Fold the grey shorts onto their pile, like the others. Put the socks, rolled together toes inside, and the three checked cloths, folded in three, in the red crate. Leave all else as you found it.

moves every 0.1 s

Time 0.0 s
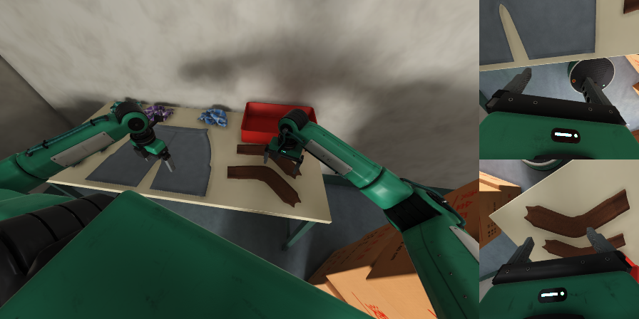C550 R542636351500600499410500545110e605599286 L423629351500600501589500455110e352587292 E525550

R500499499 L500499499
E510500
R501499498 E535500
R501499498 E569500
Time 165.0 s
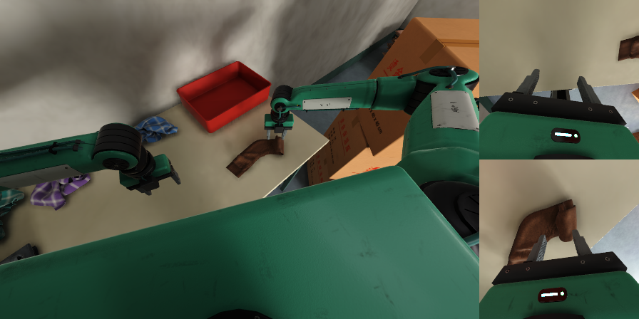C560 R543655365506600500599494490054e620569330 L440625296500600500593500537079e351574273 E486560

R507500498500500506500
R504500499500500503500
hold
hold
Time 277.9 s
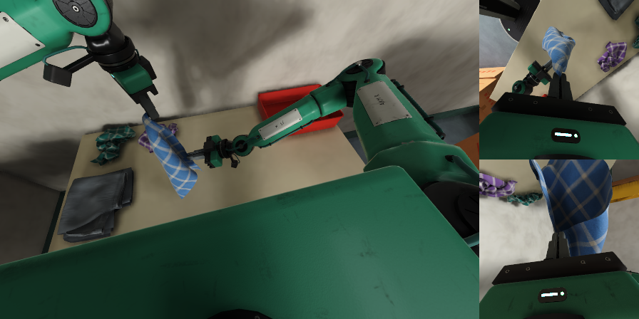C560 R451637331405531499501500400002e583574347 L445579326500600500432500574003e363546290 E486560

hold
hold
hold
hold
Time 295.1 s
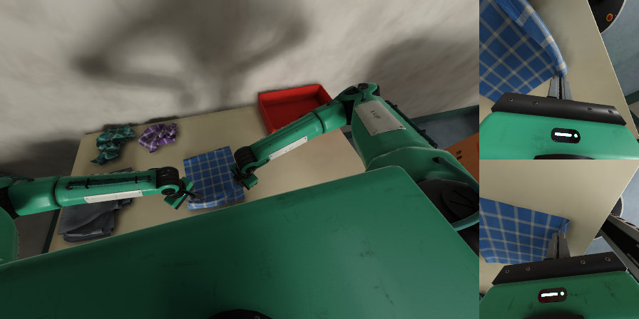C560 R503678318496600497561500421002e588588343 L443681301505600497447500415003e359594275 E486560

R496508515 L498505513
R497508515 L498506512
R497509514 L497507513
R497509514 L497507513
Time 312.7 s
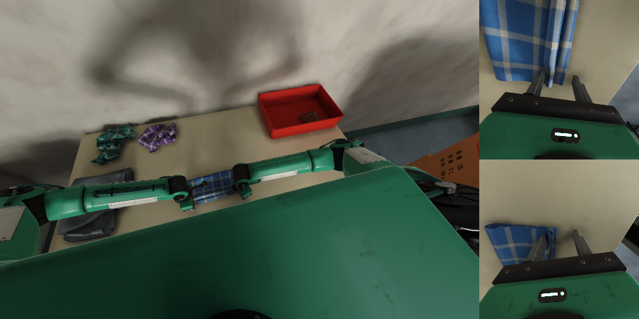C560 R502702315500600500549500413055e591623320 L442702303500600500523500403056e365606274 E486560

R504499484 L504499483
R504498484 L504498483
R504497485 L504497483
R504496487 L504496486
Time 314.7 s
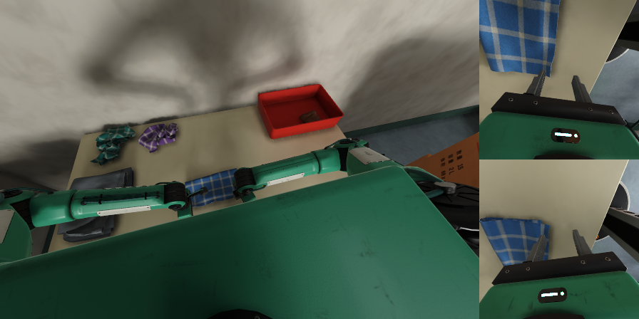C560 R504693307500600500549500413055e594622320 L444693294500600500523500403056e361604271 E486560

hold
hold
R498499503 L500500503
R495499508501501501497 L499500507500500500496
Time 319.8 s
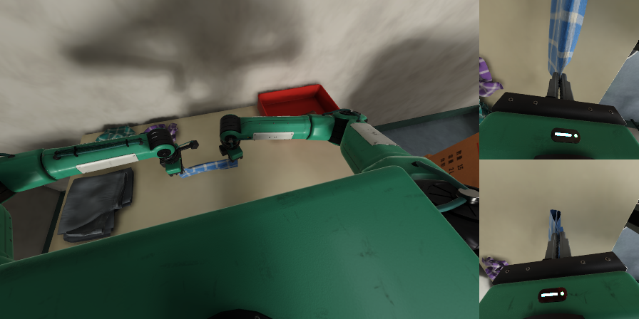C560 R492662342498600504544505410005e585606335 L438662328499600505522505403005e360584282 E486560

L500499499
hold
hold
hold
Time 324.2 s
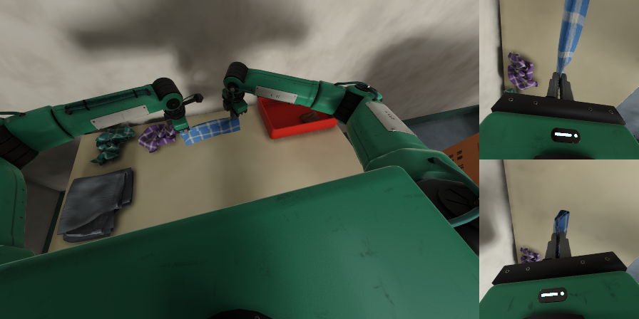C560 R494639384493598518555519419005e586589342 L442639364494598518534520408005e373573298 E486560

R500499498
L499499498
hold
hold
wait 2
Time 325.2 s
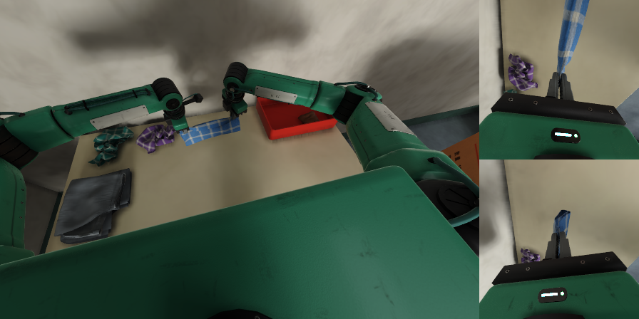C560 R495639384493598518555519419005e588589343 L443639365494598519534520408005e374573299 E486560

L505499501 B512464494
B514457493
B516451491
B518446490
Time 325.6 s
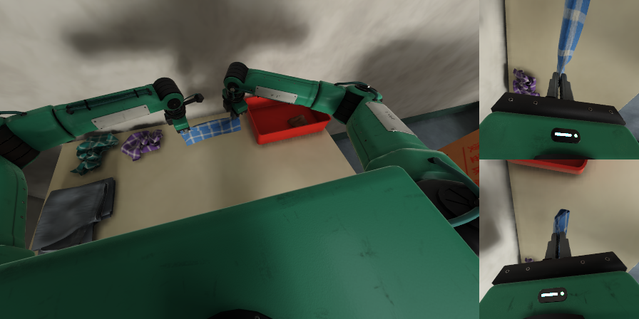C560 R495639384493598518555519418005e586589342 L443639364493598518535520408005e373573299 E486560

B520441490
B521437490
B521435489
B522434488
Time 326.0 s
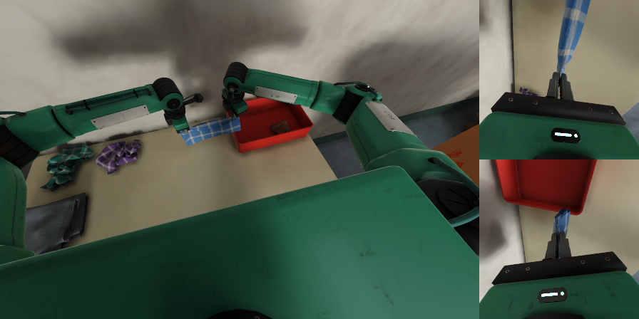C560 R494639384493598518555519419005e586589342 L442639364493598518535520408005e373573298 E486560

B522434488
B521435489
B520438489
B520441490
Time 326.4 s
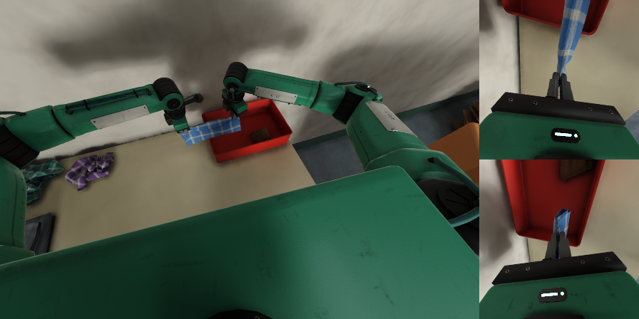C560 R494639383493598518555519419005e586589342 L442639364493598518535520408005e372573298 E486560

B518446491
B516452492
B514458492
B512465494
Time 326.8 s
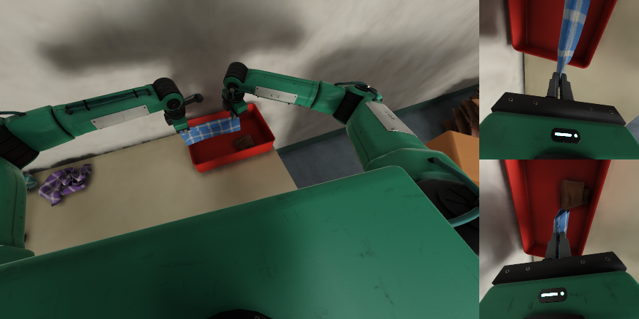C560 R494639383492598518555519419005e585589342 L442639364492598518535520408005e372573298 E486560

B509474495
B506483497
B503491498
hold
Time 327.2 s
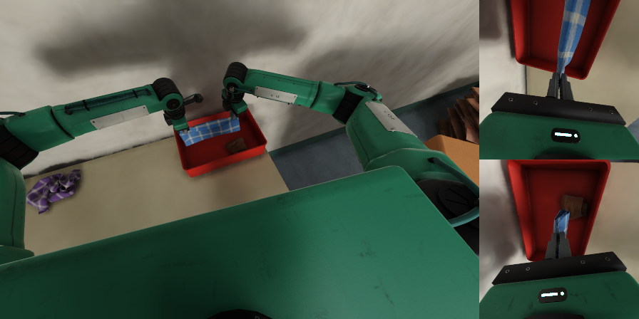C560 R494639383492598518555519419005e585589342 L442639364492598518535520408005e371573298 E486560

hold
hold
hold
hold
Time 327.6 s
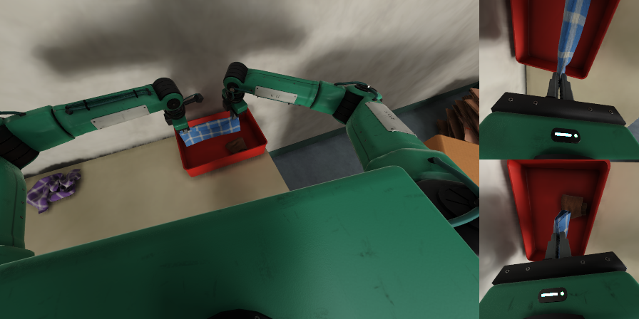C560 R494639384493598518555519419005e586589343 L442639364493598518535520408005e373573299 E486560

E503499
E518493
E541484
E557477
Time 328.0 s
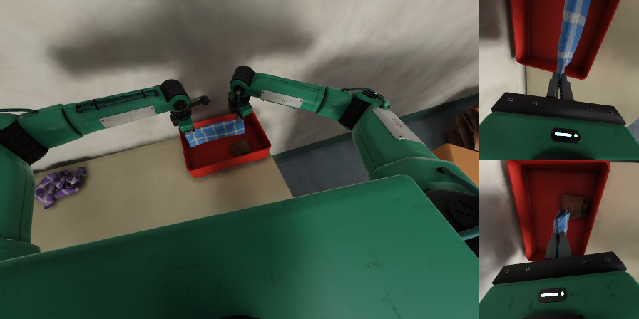C559 R504640383494598519549519415005e593589336 L451640367494598519529520406005e377573306 E489559

E553479
hold
hold
hold
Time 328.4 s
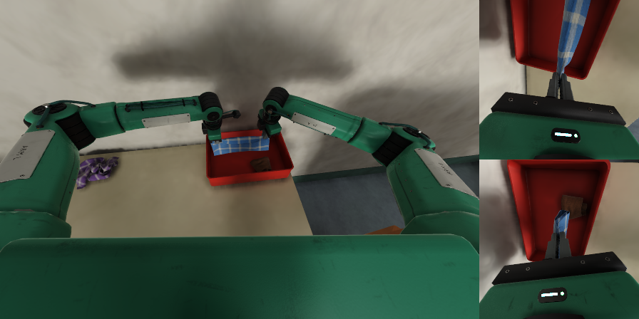C555 R531641379497598519533519408005e610591317 L475641373497598519511520403005e392575326 E500555

hold
hold
hold
hold
R499499503 L499499503
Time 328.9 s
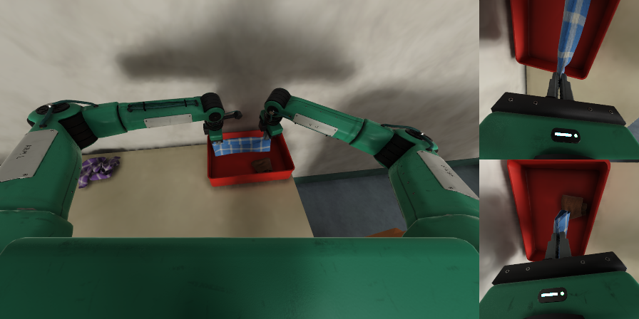C555 R531641379497598519533519408005e610591316 L476641373497598519511520403005e393575326 E500554

R499500509501501500500 L498500509501500500500
R498503519503503501500 L498502518503500500500
R497506528504503501500 L497505527504500500500
R496509534504504501500 L496507533504500501500
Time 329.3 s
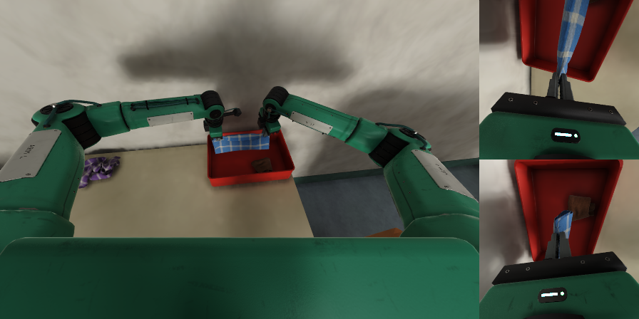C555 R531642385497598522530522407005e606591318 L476642379497598522511522403005e394575327 E500554

R495511537504505502500 L495510537504500501500
R495514538505505502500 L495513538505500500500
R495516537505505502500 L495516537506500500500e516507505
R495520536505505502500 L495519535506500501500
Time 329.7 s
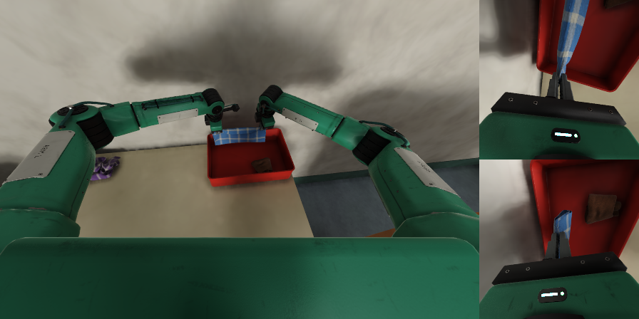C555 R529649403496596528523528407005e597593322 L474648397497596528511528405005e400578329 E500554

R495523535505505502500 L495523534505500501500
R496526531505505502500 L496527530504500500500
R496529527504504501500 L496529527504500500500
R497533522502503501500 L497532522
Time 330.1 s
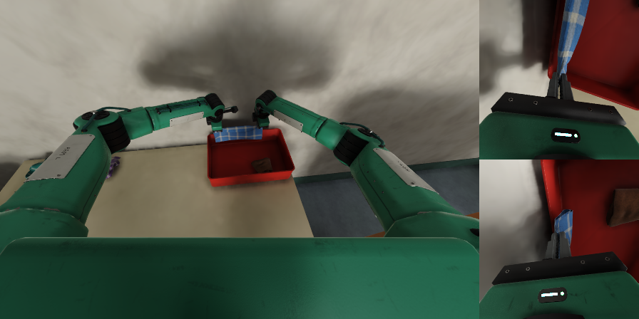C555 R527661417496594533515533407005e585597324 L472660411496594533511533406005e409584330 E500554

R497535518 L498535518
R499534510 L499535510
R500530501501501500500 L500530502e518515499
R500521497 L500521497
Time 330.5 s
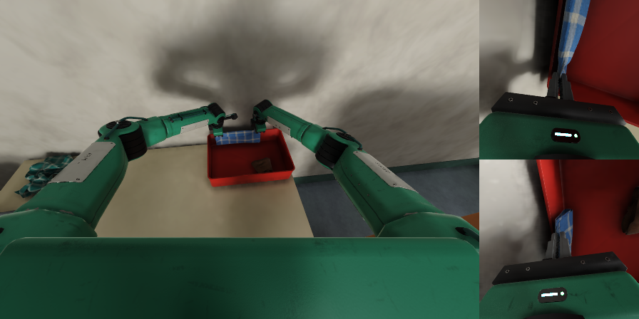C555 R527675423496594534514534407005e574602324 L472675416496594534511534407005e417592329 E500554

R500511496 L500511496
R500505496 L500505496
hold
hold
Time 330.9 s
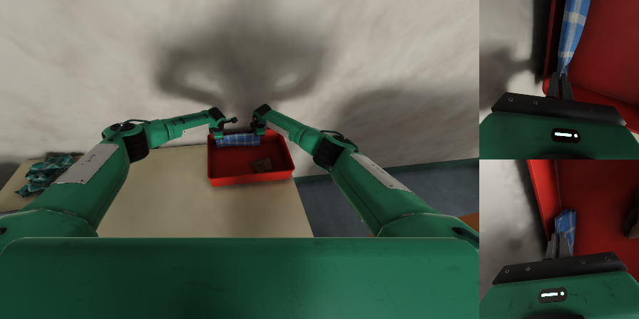C555 R527679422496594534513534407005e573604324 L472678416496594534511534407005e418594329 E500554

R500498499
hold
hold
R501498498
R501497498 L501497499
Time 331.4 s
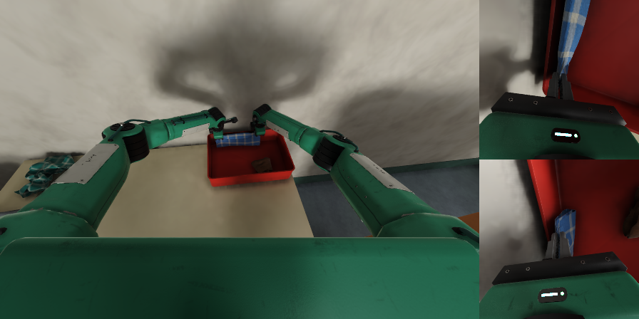C555 R527679422496594534513534407005e573603324 L472678416496594534511534407005e418594329 E500554

hold
hold
hold
hold
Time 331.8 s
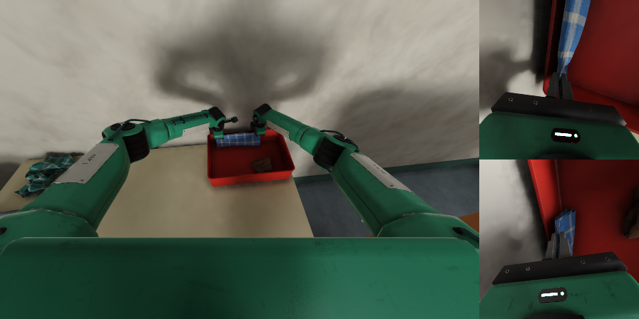C555 R527679422496594534513534407005e573603324 L472678416496594534511534407005e418593329 E500554

hold
R501501497 L500501496
R501504494 L500504493
R501508489 L501508489
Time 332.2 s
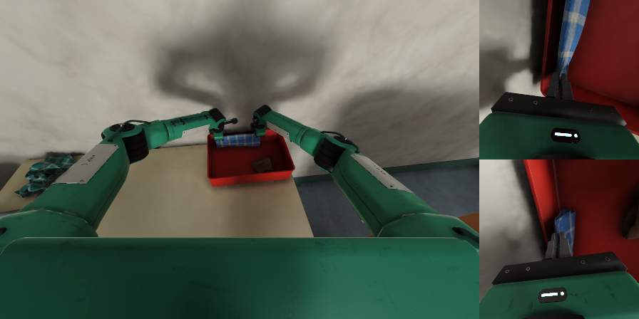C555 R527680421496594534513534407005e573604323 L472679415496594534511534407005e417594329 E500554

R502510484 L502511485
R503513480 L503514480
R504515477 L503515477
R504515476 L502515476
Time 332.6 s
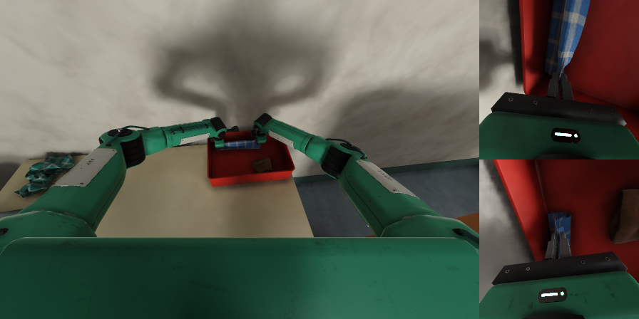C555 R528686413496594534513535407005e580608320 L473686406496594534511535407005e414597327 E500554

R503515476 L502514476
R503514476 L503515476
R503514476 L503514476e497506496
R503512478 L503512478
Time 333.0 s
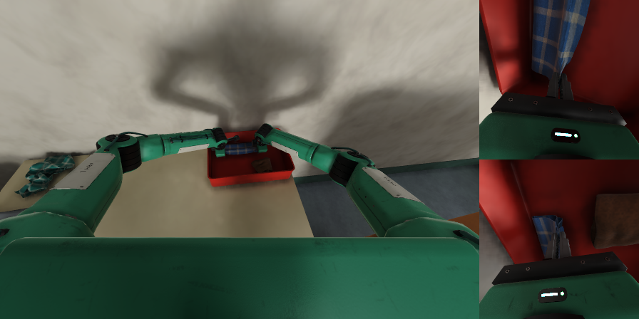C555 R529692404496594534513534407005e587613315 L474692398496594534511535407005e411600325 E500554

R502511481 L502510481
R502507486 L501507486
R501504491 L500504491
hold
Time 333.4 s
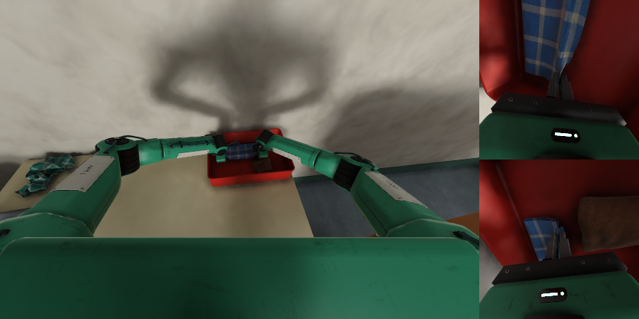C555 R530696398496594534513534407005e590615313 L474696392496594534511534407005e409602324 E500554

L500500498
hold
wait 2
R500503501 L500503501
R500508504 L499508504
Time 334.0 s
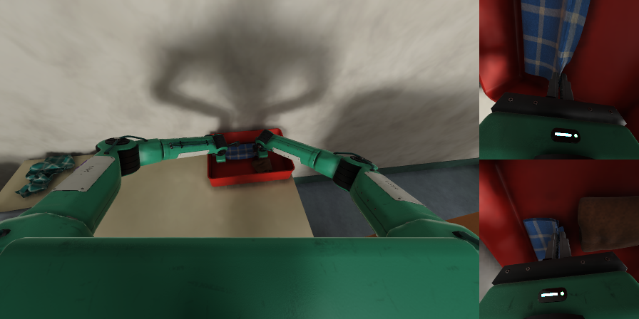C555 R530697399496594534513534407005e589616313 L474696392496594534511534407005e410603324 E500554

R499510507 L499510506
R499508508 L499508507
R499504504 L499504505
hold
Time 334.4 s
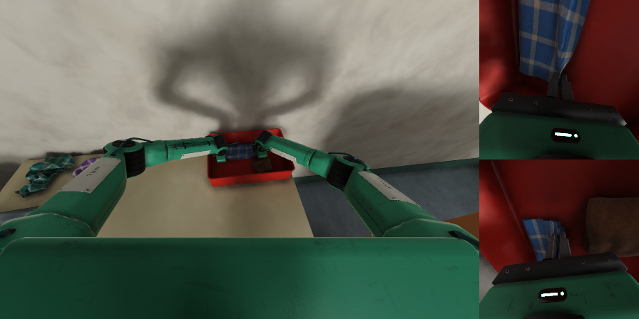C555 R529701401496594534513534407005e585616313 L474700395496594534511534407005e413605323 E500554

hold
hold
hold
R500499499500500500510 L500498499500500500510
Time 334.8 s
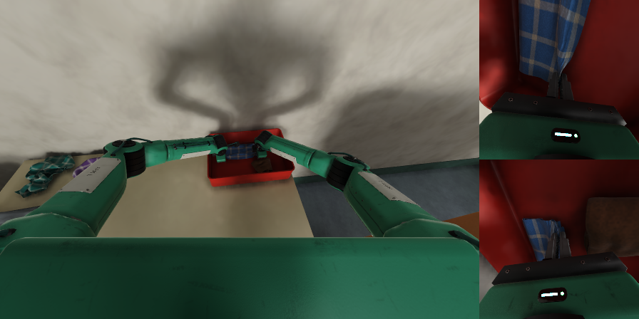C555 R529701401496594534513534407005e585617313 L474700395496594534511534407005e413605324 E500554

R500498498500500500519 L500498498500500500519
R500497498 L500497497
R500497497500500500512 L500497497500500500512
R500496497 L500497498
